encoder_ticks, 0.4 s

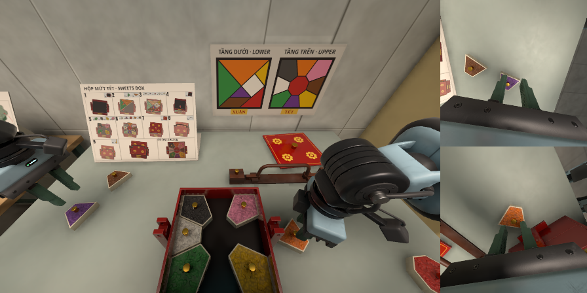R joints 137 51 -104 139 -85 82 20, 352 -193 80, 0 0 -100, -91 41 0, 29. L joints 137 78 -93 123 -77 96 -51, 402 360 143, -1 -8 -100, -99 13 0, 29. Torso joints 342. Base. Head 0 41. Camera 219 0 450, 75 0 -66, 0 -100 0
3607,2632,870,3626,1083,2982,2279,29,3605,2934,995,3444,1172,3141,1464,29,342,0,0,2048,2049,2520

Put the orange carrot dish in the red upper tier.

3607,2634,871,3626,1084,2982,2277,29,3520,3001,966,3360,1135,3053,1343,29,342,0,0,2048,2049,2520
